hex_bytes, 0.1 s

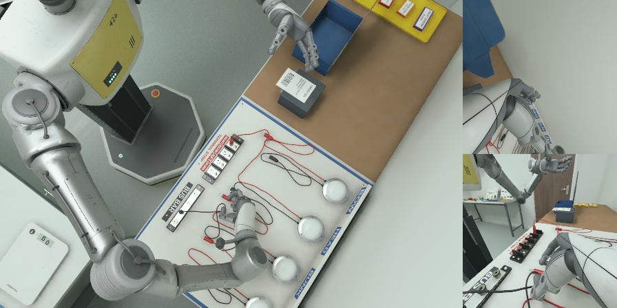R -1 1051 56, -52 80 30, 47 -3 88, 11, tips 16 31 122, 18 71 124, 7 47 80, -11 44 71. L 172 765 414, -13 -9 -99, -92 -35 16, 104, tips 9 10 133, 25 -112 135, 6 -113 135, -11 -113 131. Base. Camera 1093, 2 98 20, 100 -2 0

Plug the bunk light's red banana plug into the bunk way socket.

7F77FE80A80C81181AE3C800800800800800800800800800800800800800800800800800800000800800800800800800800800800800800800800800800
